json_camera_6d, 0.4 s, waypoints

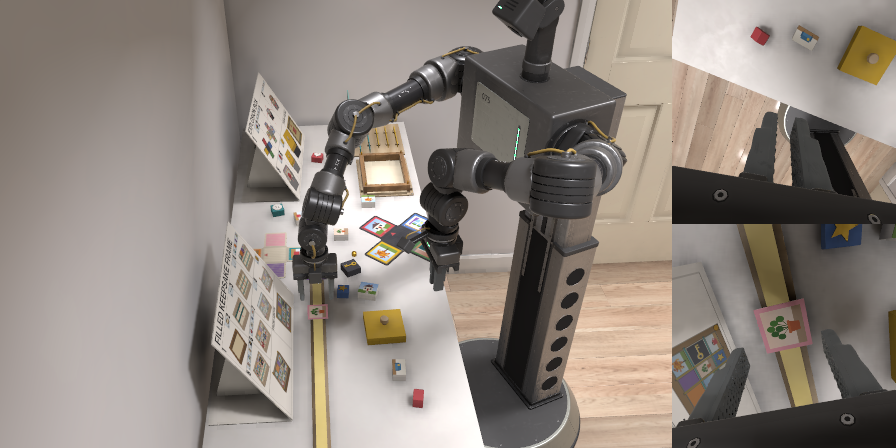R -50 183 1821, 3 79 61, 100 -4 1, 64. L 216 124 1501, 2 80 60, -22 -59 78, 13. Base. Camera 1321, -2 -80 -60
{"right": {"position": [-0.050, 0.183, 1.821], "rotation": [-0.036, -0.607, 0.794, 0.999, -0.043, 0.013], "gripper": 0.064}, "left": {"position": [0.216, 0.124, 1.501], "rotation": [-0.975, 0.149, -0.165, -0.222, -0.586, 0.780], "gripper": 0.013}, "base": [0.000, 0.000, 0.000]}

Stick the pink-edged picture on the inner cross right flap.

{"right": {"position": [-0.049, 0.224, 1.851], "rotation": [-0.044, -0.600, 0.799, 0.999, -0.048, 0.019], "gripper": 0.064}, "left": {"position": [0.215, 0.124, 1.501], "rotation": [-0.975, 0.150, -0.165, -0.222, -0.585, 0.780], "gripper": 0.013}, "base": [0.000, 0.000, 0.000]}
